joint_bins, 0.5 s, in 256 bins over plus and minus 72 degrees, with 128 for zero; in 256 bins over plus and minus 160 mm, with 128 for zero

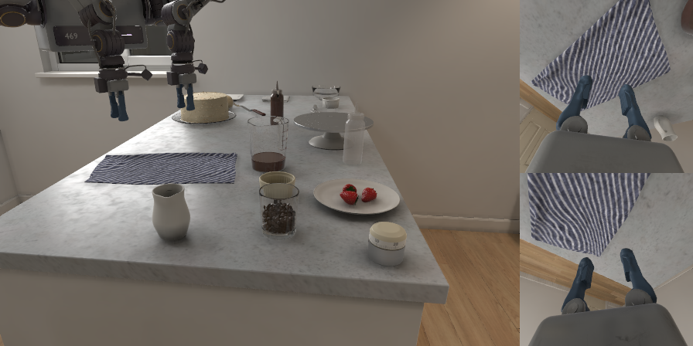R joints 129 -7 32 112 21 -17 -71, 330 -72 186, 0 0 -100, 100 1 0, 40. L joints 110 23 57 115 60 -6 88, 330 129 186, 0 0 -100, 100 0 0, 40. Torso joints 700. Base. Camera 1308 -412 387, -71 60 -36, 65 76 -1

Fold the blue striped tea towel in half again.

128 128 128 128 128 128 128 141 128 128 128 128 128 128 128 141 128 149 51 160
